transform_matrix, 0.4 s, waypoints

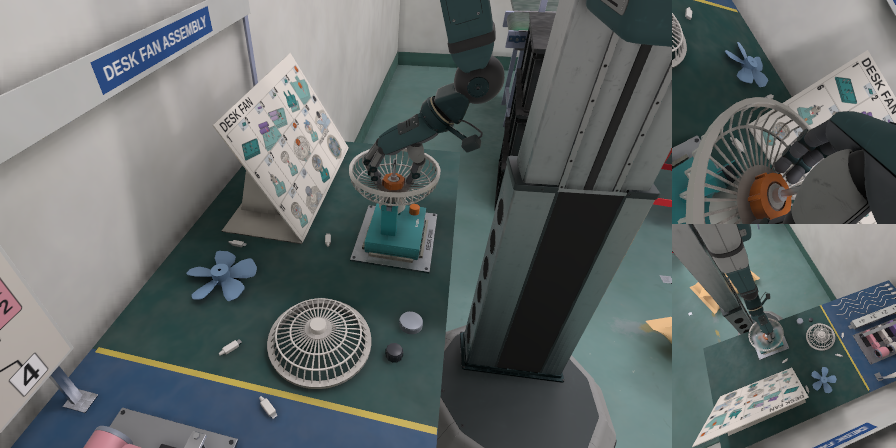R 23 -377 153, -17 -7 -98, 11 -99 5, 48, tips 15 16 125, 21 78 125, 4 79 125. Base. Camera 728 -350 608, -76 -16 -63, -17 98 -4
matrix: 0.979 0.110 -0.173 0.023 0.100 -0.993 -0.065 -0.377 -0.179 0.046 -0.983 0.153; gripper: 0.048; thumb: 0.015 0.016 0.125; index: 0.021 0.078 0.125; middle: 0.004 0.079 0.125
base: 0.000 0.000 0.000

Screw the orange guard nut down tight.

matrix: 0.710 0.534 -0.459 0.026 0.397 -0.842 -0.366 -0.374 -0.582 0.077 -0.810 0.153; thumb: 0.015 0.015 0.125; middle: 0.004 0.079 0.124
